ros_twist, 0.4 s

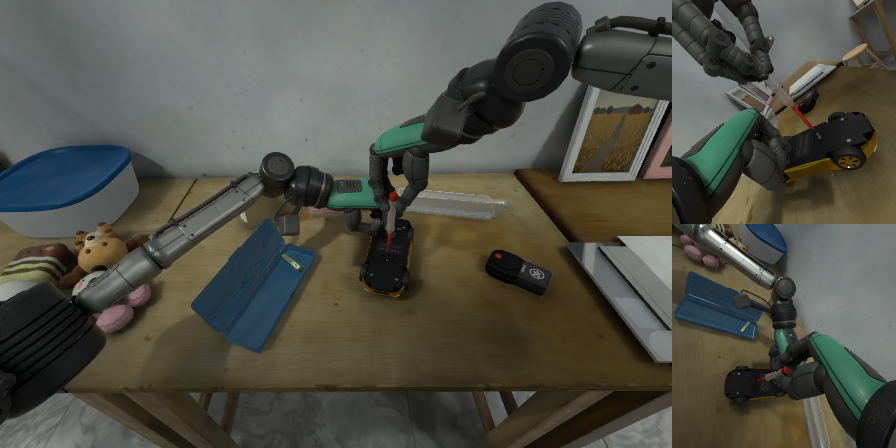R 553 -43 165, 2 -3 -100, 64 77 -1, 0, tips 13 40 123, 25 56 125, 5 51 124, -10 43 56, -22 41 51. L 613 -47 50, 7 -48 -87, -8 87 -49, 0, tips 21 -44 80, 17 -51 125, 6 -43 74, -10 -40 66, -23 -39 60. Base. Head 5 25. Camera 220 8 419, 74 7 -66, 8 -100 -2

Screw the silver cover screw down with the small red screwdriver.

right_twist: {linear: {x: 0.000, y: -0.001, z: 0.008}, angular: {x: 0.00, y: 0.00, z: 0.00}}
right_gripper: {position: 0.000}
right_thumb: {thumb_x: 0.000, thumb_y: -0.017, thumb_z: 0.010}
right_index: {index_x: 0.000, index_y: 0.005, index_z: 0.003}
right_middle: {middle_x: 0.000, middle_y: 0.010, middle_z: 0.006}
right_ring: {ring_x: 0.000, ring_y: 0.000, ring_z: 0.000}
right_little: {little_x: 0.000, little_y: 0.000, little_z: 0.000}
left_twist: {linear: {x: 0.000, y: 0.000, z: 0.000}, angular: {x: 0.00, y: 0.00, z: 0.00}}
left_gripper: {position: 0.000}
left_thumb: {thumb_x: 0.000, thumb_y: 0.000, thumb_z: 0.000}
left_index: {index_x: 0.003, index_y: 0.002, index_z: 0.000}
left_middle: {middle_x: 0.000, middle_y: 0.000, middle_z: 0.000}
left_ring: {ring_x: 0.000, ring_y: 0.000, ring_z: 0.000}
left_little: {little_x: 0.000, little_y: 0.000, little_z: 0.000}
cmd_vel: {linear: {x: 0.000, y: 0.000}, angular: {z: 0.000}}
head: {pan: 0.00, tilt: 0.00}
